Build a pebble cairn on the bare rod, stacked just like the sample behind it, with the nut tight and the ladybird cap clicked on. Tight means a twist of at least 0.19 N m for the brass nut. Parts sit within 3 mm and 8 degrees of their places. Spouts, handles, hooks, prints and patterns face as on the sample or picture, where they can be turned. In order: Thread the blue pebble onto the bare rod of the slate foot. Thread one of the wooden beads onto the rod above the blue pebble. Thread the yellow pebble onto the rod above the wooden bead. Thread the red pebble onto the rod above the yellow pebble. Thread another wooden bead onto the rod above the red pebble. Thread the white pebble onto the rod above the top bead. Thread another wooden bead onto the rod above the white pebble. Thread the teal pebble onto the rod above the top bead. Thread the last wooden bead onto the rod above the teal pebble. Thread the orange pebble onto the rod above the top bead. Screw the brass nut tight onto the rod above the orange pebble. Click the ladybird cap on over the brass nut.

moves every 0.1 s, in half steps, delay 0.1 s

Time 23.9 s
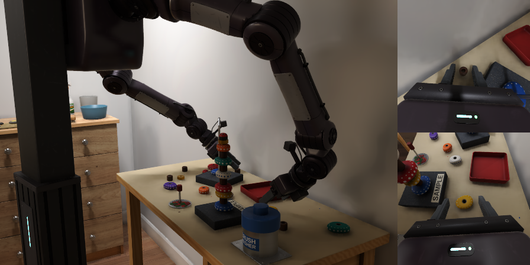C512 R550607509460568561584500555071e535493445 L536614609573567484479500402040e426524597

L498518499e538488481
L494508501e524492487
Le511494493
hold
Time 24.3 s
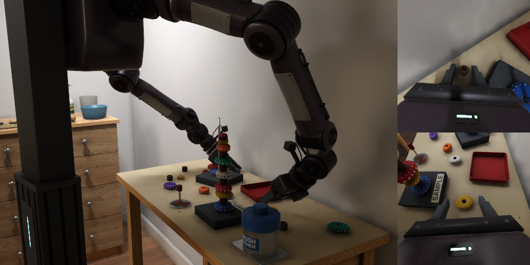C512 R550607509460568561584500555071e535493445 L536617609573567484479500402040e430522595

L496496500500500500460
hold
hold
hold
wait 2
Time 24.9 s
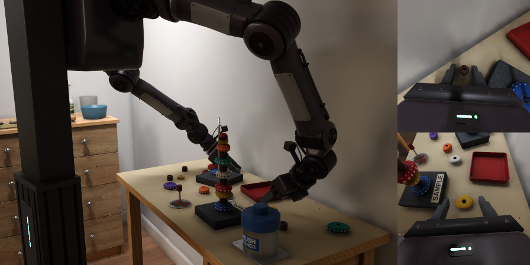C512 R550607509460568561584500555071e535493445 L536617609573567484479500402026e430522595

hold
hold
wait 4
L495496497
hold
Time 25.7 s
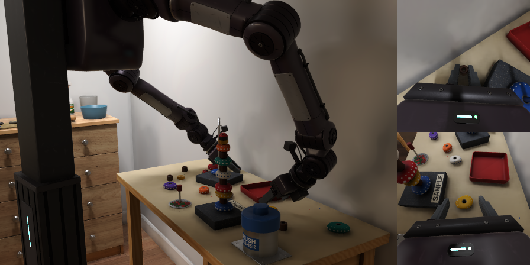C512 R550607509460568561584500555071e535493445 L536617609573567484479500402020e430522595

hold
hold
L496478500500496500500
L496456500500490500500
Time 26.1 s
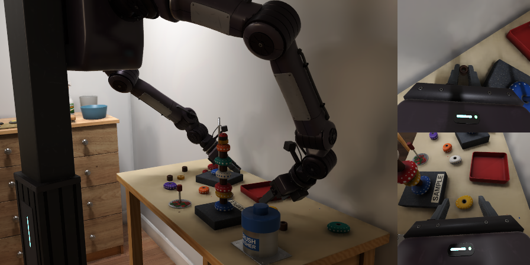C512 R550608509460568561584500555071e535493445 L536614609573567486482500402020e427523597

L486434503500488500500
L478416505500488500500
L465406507500490500500
L455406505500494500500
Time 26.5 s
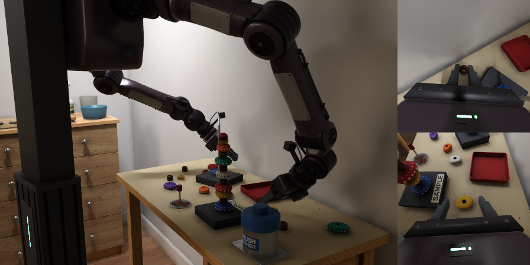C512 R550607509460568561584500555071e535493445 L530596610573568493490500400020e409524605

L451406503
L456404499499500502500e446482528
L467402485
L483400471499500502500
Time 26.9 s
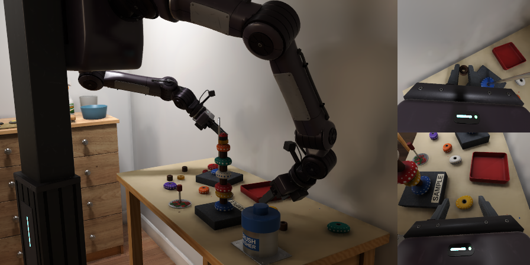C512 R550607509460568561584500555071e535493445 L522577609572569494491500400020e395521612

L501402461
L513406452501500503500
L514414447501498503500
L506424445499494502500
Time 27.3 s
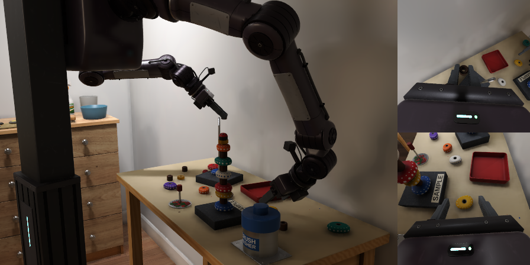C512 R550607509460568561584500555071e535493445 L523557599571570495493501400020e398518614

L494448452499490502500
L484474462500488500500
L474496465500488500500
L468510464498488499500e483520482
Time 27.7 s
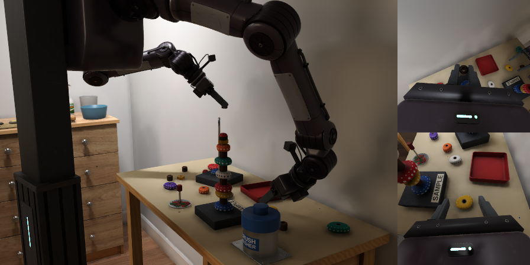C512 R550607509460568561584500555071e535493445 L521550590571570501501500400020e399519613

L474520470500490500500
L482524480
L489516491
hold
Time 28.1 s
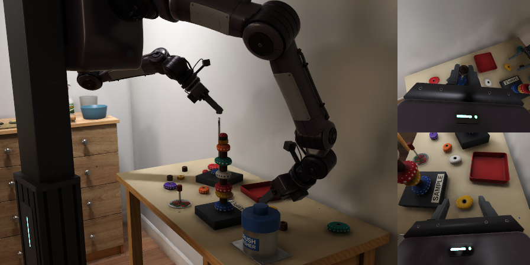C512 R550607509460568561584500555071e535493445 L517555585571570504506500400020e396521611

L497500501
hold
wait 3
L498500499
hold
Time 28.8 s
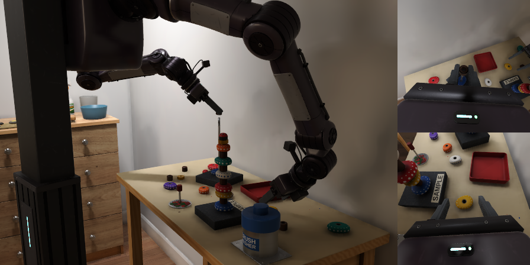C512 R550607509460568561584500555071e535493445 L517555585571571504506500400020e396521611

hold
L497498501
hold
L497502501
L496508502
L496512502
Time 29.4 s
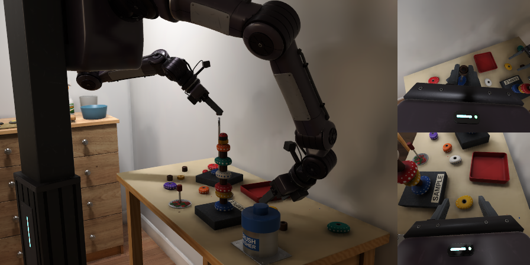C512 R550607509460568561584500555071e535493445 L517556586571571504505500400020e395521611

L497514501
L497512501
L497506501
hold
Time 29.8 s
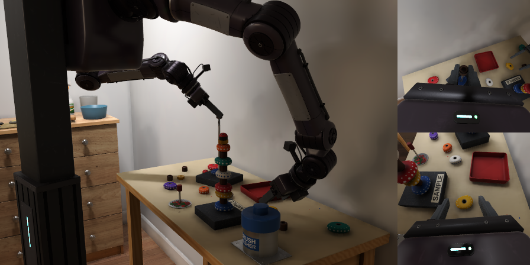C512 R550607509460568561584500555071e535493445 L517558586571571504506500400020e395522611

hold
hold
L498512499
L498526499
L497538501
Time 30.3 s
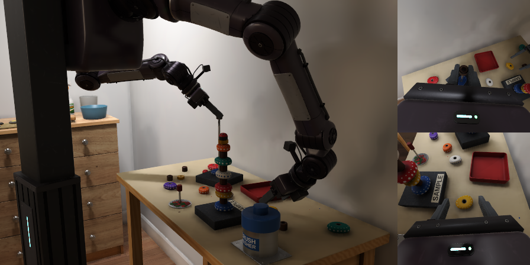C512 R550607509460568561584500555071e535493445 L517561586571571504506500400020e394522610

L499546502499500497500
L499562502
L497576501500500496500
L497586501
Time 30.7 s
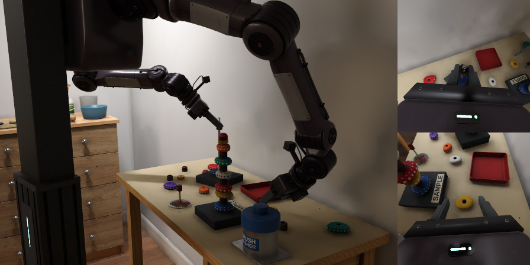C512 R550607509460568561584500555071e535493445 L517573586572570504505500400020e393523609

R497500501 L497590501500500496500
R493508507 L497590501
R490520513 L496586500
R490528513 L496572500499500497500e512520472
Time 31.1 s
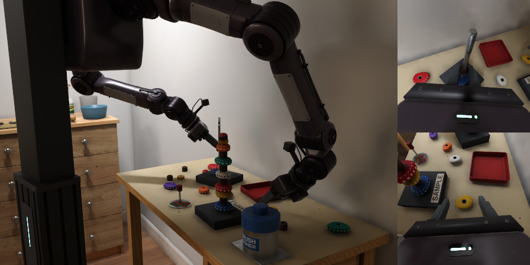C512 R549609510460568561584500555071e535495447 L517593586573568504505500400020e394527605

R491530511 L496556500
R491526506 L496540500501500498500
R494520501 L496526500
R498510499
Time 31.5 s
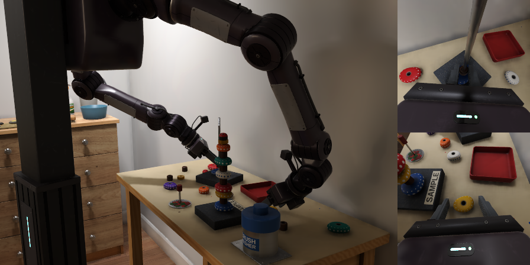C512 R548616512460568561584500555071e534500451 L517604586574567504505500400020e396530601

L497502501
hold
R496498500500500500460 L497498501500500500520
R497498501500500500460
R497498501500500500460
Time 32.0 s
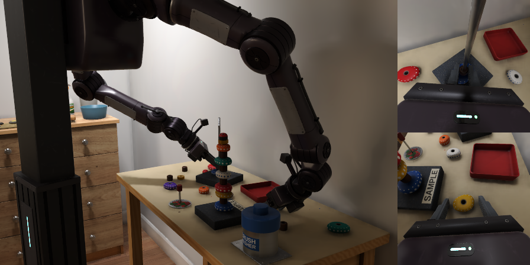C512 R548616512460568561584500555071e534501451 L517605586574567504505500400020e396530601

R497498501500500500460
R498498499500500500460
R498498499500500500490
R496498500498500499490
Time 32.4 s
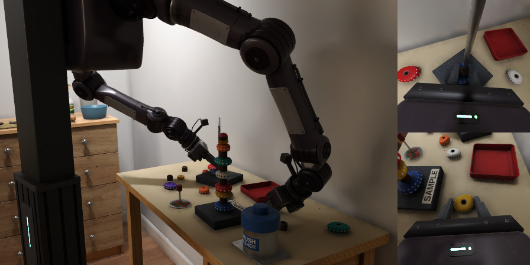C512 R548616512460568561584500555050e534501451 L517605586574567504505500400030e396530601

R496498500498500499490
hold
hold
hold
hold
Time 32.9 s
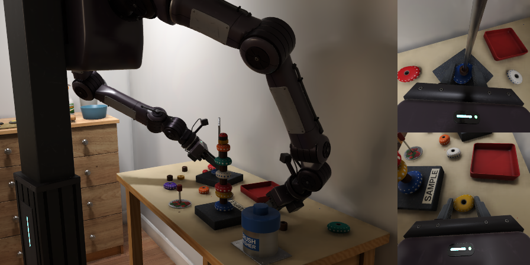C512 R548616512460568561584500555050e534501451 L517605586574567504505500400040e396530601

R499480502500504500500 L485488498
R500458504500510500500 L471478498
R502432513501518498500 L455466501
R500416526503526499500 L450460505
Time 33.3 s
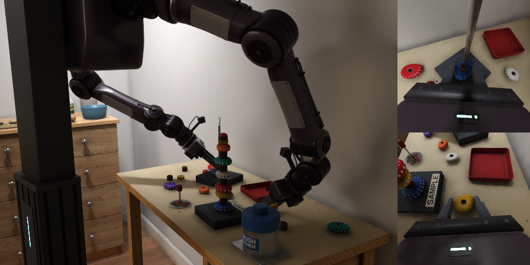C512 R549608513465569564588500548050e534494444 L512601586574567504505500400040e390528603

R499412544502532501500 L460470523500498500500
R500418561500534500500 L477484545500498500538
R503424568500534500500 L494494571500498500500
R504426570502536501500 L504502589500496500500
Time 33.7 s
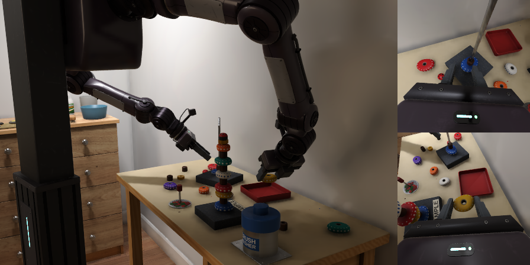C512 R549591525482568571597500524050e531484434 L506597595574567505507500400040e384524608

R500426568502536501500 L507502596
R495428565501536498500 L502502595498496499500
R490432562500536500500 L502502600
R487438560500536500500 L501504597500496500500
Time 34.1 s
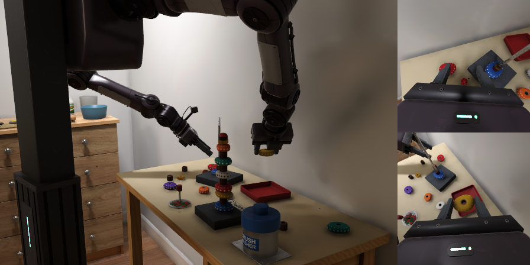C512 R549575540502568573600500496050e530480432 L508598616574567507509500400077e386520612

R483444558501534498500 L504502592
R478450555500534500500 L505502580500498500500
R473452552500536500500 L502500562
R466458547500536500500 L499500539502498501500
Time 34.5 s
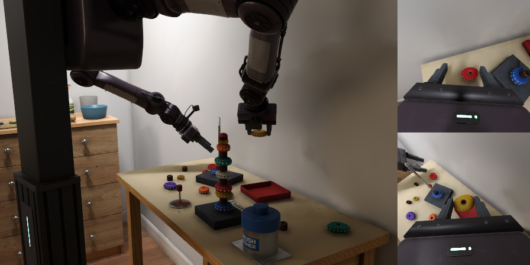C512 R545564553522568570595501470050e532483435 L509599634574567508511499401078e391518614

R462462542501536498500e519530545 L498498518
R459466540501536498500
R454470540500536500500
R451474538498536499500
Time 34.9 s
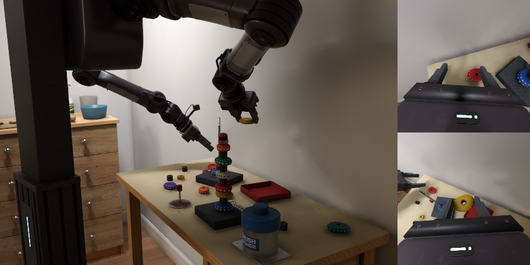C512 R536557562540568561583501445050e536491446 L509599637573567509512500401078e392518614

R452474541498536499500
R450474542500534500500
R456476545501532498500
R460482546500530500500
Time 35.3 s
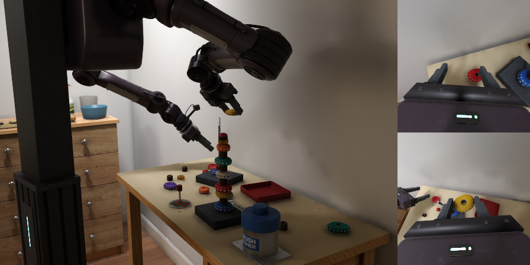C512 R525551572554568549567501426050e531513466 L509599637573567509512500401078e392518614

R470490538500522500500
R477496530498514499500
R480504537500510500500
R478514543500510500500
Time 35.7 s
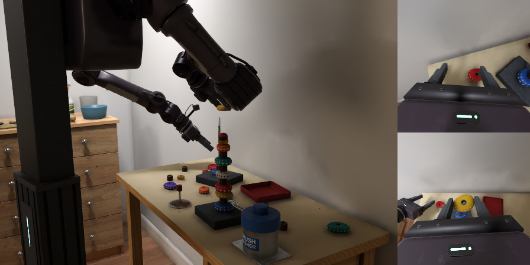C512 R519551581560568541556500417050e521524480 L509599637573567509512500401078e392518614

R481520535501508498500
R487522520 L498498499
R494514506
hold
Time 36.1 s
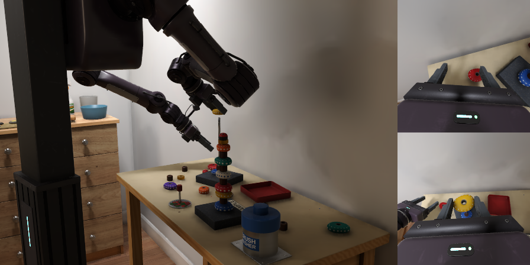C512 R517555587562568539553500415050e522522488 L509599637573567509512500401078e392518614

hold
hold
hold
hold
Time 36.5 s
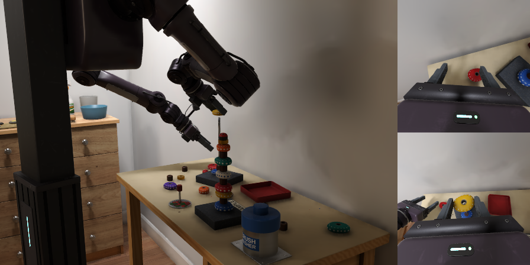C512 R517555587562568539553500415050e522522488 L509599637573567509512500401078e392518614

L501498498
R500498496 L502498497
hold
hold
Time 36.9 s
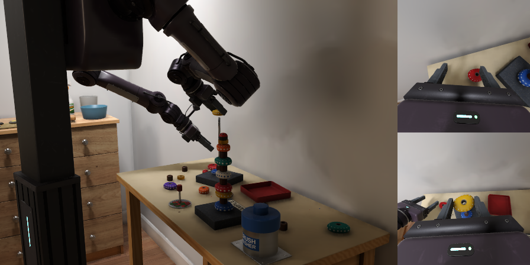C512 R517555586562568539553500415050e522522488 L509599637573567509512500401078e392518614

hold
R499506497
R499514497
R501514498
R501512498
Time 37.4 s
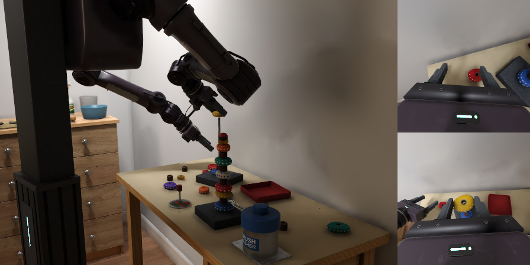C512 R517557586562568539553500415050e524521488 L509599637573567509512500401078e392518614

hold
hold
R498498496
hold
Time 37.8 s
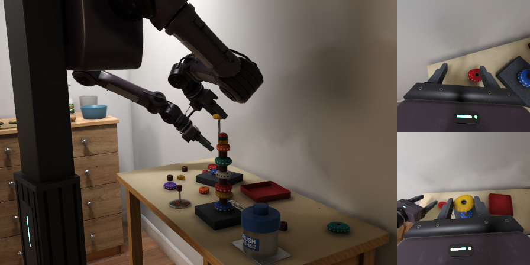C512 R517558586562568539553500415050e524520488 L509599637573567509512500401078e392518614

hold
hold
R501514498
R499532497
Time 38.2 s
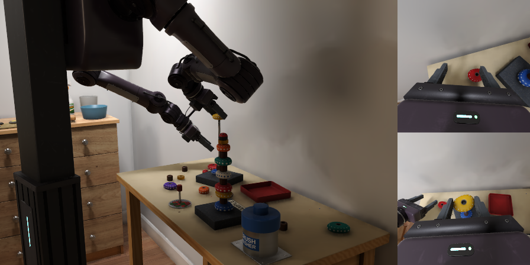C512 R517560586562568539553500415050e525520489 L509599637573567509512500401078e392518614

R498552499
R498570499499500502500
R498582499
R498588496
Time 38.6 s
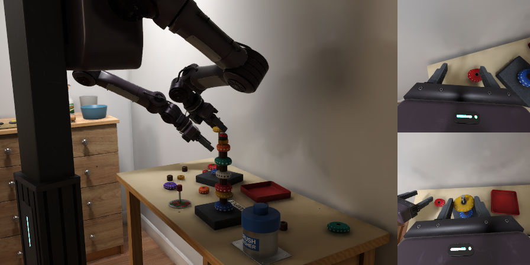C512 R517575587562568539553500415050e529513494 L509599637573567509512500401078e392518614

R499590497
R499586497
R499574497
R498558496
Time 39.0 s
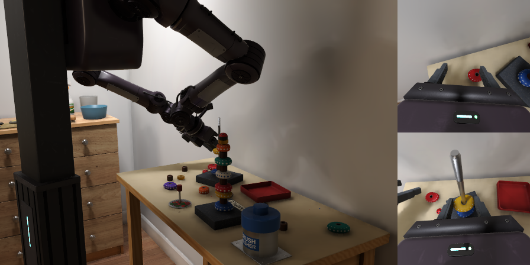C512 R517594587562568539553500415050e528510504 L509599637573567509512500401078e392518614

R498538496
R499524497500500500521
R499512497
hold
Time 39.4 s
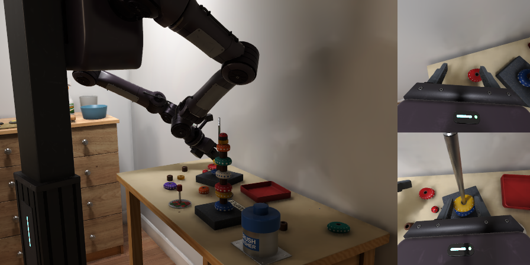C512 R517600587562568539553500415057e526510506 L509599637573567509512500401078e392518614

hold
hold
hold
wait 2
R487486490 L500502488501494498500
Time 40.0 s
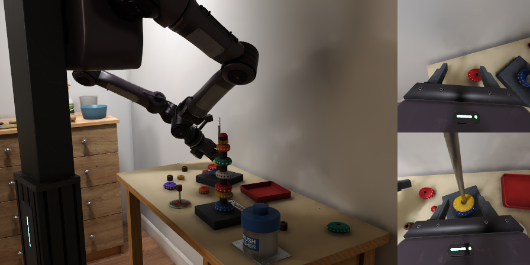C512 R517601587562568539553500415071e526510506 L509599637573567509512500401078e392518614

R475472480 L501508479501490498500
R464460471500498500500 L499518467500484500500
R464454466500496500500 L501522461500478500500
R491458469501488498500 L500526458500476500500
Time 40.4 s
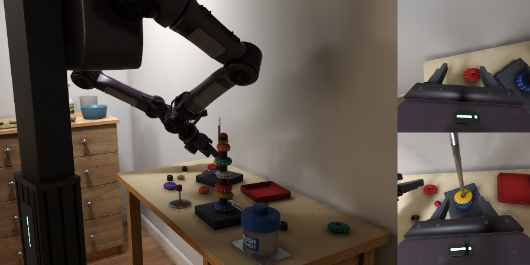C512 R510593581561569540555500416071e528511502 L510603631572567518524500403078e391522610

R521466470501478498469 L501524461500476500500
R543472472500470500500 L500518469500482500500
R554472470500466500500 L501512479500488500500
R558470467500464500500e540368499
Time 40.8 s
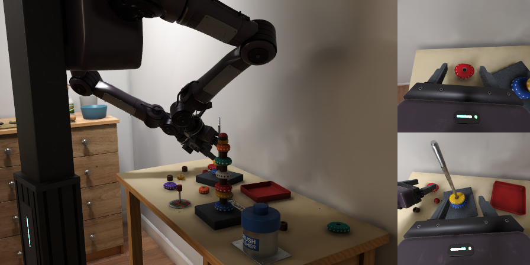C512 R518586575552568552571500430070e539489501 L510607625569567527537500407078e392527605

R557470465499464502500e532390471 L498500496
R556470462499462502500e530434420
R556472462500462500500e526470382
R558476463501462498500e515490373
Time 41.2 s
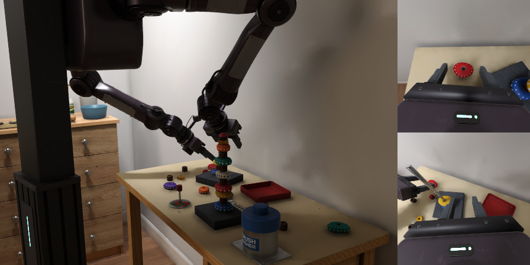C512 R530580567534569564588500453040e546473485 L510607624569567528538500407078e392527605

R557482465501462498500e504492387
R554494465500462500500e496496408
R551508466500462500500e491504424
R550528468500462500500e489522449
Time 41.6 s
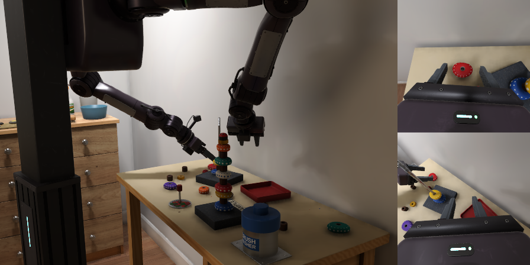C512 R543578560515568572598500480040e545472463 L510607624569567528537500407078e392527605

R549548467500464500500e491538473
R539568470500472500500e494552499
R528580477500478500500e493564512
R516564486502486501500e492558514
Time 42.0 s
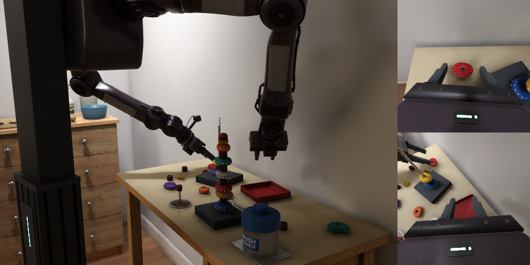C512 R553593553498568573600500502040e543483460 L510607624569567528537500407078e392527605

R508542491500492500500e493540512
R502520497e496522507
Re498510503
hold
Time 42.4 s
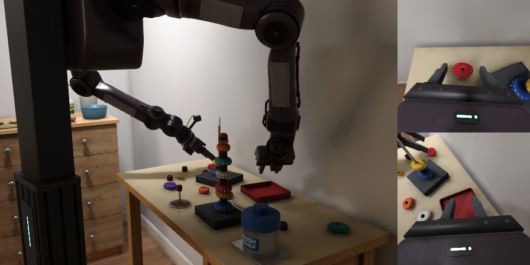C512 R554599552496568573600500506040e542488461 L510607624569567528537500407078e392527605

hold
hold
hold
R494498501
L497498501
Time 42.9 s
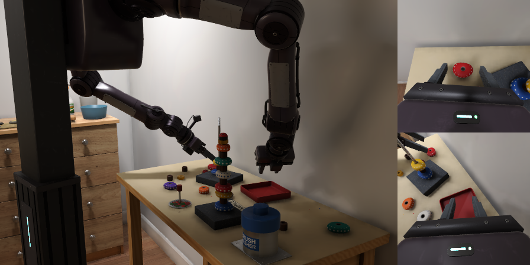C512 R554599552496568573600500506040e542488461 L510607624569567528537500407078e392527605

hold
hold
hold
L505508503
L512520507
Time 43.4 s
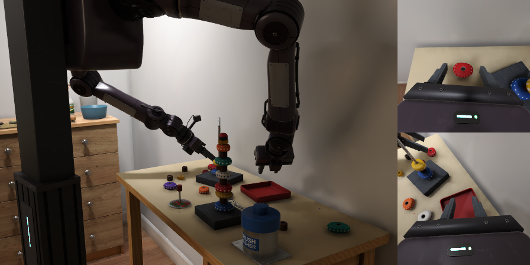C512 R554599552496568573600500506040e542488461 L510608625569567528537500407078e393527605

L513528506
L510530504
L503526502
L500520500
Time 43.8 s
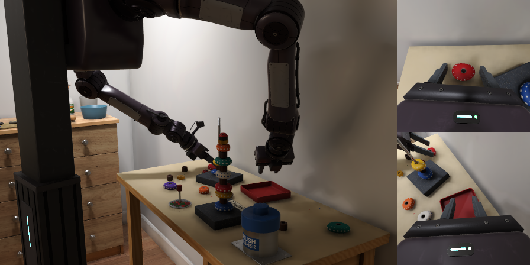C512 R554599553496568573600500506040e542488461 L513615626569567528537500407078e399529602

L497510501
hold
hold
L496498500500500500460
L496500500500500500460
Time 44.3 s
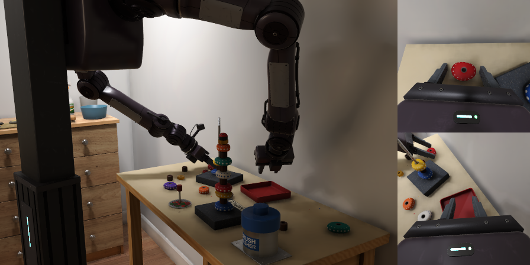C512 R554599552496568573600500506040e542488461 L513616626569567528537500407078e400529601

L498500499500500500460
L498498499500500500460
L498498499500500500460
L497498501500500500490
L497498501500500500490
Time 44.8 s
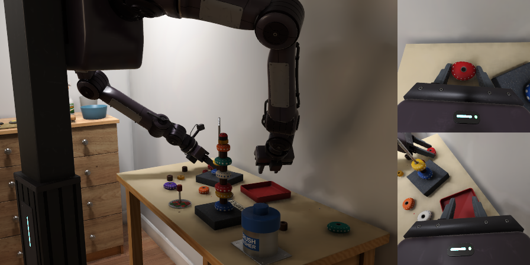C512 R554599552496568573600500506040e542488461 L513616626569567528537500407060e400529601

L497498501501500498490
hold
L498498499500500500500
hold
